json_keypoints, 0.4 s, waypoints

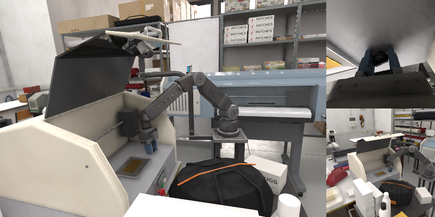R 280 -416 16, 5 15 -99, -93 37 1, 31. Camera 1161 -192 461, -95 -16 -25, -15 99 -6
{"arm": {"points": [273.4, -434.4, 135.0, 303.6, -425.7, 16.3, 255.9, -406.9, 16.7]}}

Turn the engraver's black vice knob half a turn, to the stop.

{"arm": {"points": [268.3, -424.9, 136.3, 288.5, -422.2, 17.6, 275.5, -407.0, 17.4]}}
